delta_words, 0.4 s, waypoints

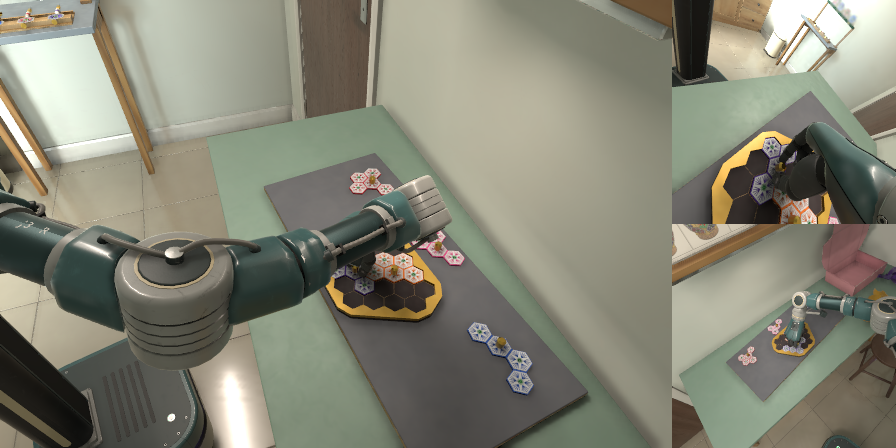R 33 598 474, 4 100 -2, -68 4 73, 6, tips 14 32 125, 16 62 124, 7 44 71, -10 41 63, -21 40 56. Camera 636, 0 72 69, 100 0 0

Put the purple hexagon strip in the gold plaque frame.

R up 10 tipaway 0 open 14t501493499i499515502m500500502r500500502l500499502
